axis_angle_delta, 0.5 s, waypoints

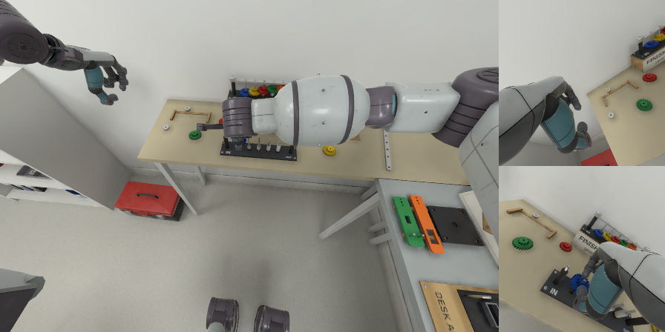R 640 110 59, 4 1 -100, 100 6 4, 10, tips 25 36 133, 26 77 135, 9 56 79. L 639 490 206, 1 1 -100, -100 -5 -1, 18, tips 24 -31 133, 26 -85 136, 9 -54 93. Base. Camera 205 10 577, 53 8 -84, 15 -99 0

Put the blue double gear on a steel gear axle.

right position: 0.0 0.0 -3.6; rotation: 0.05 -0.59 0.80 0.4; gripper: 0.0; thumb: 0.1 1.0 -0.4; index: 0.2 -0.9 -0.5; middle: 0.0 0.0 0.0
left position: 0.1 -0.1 0.0; gripper: 1.8; thumb: 0.0 -0.1 -0.1; index: 0.0 0.0 0.0; middle: 0.0 0.0 0.0
base: 0.1 0.0 0.0
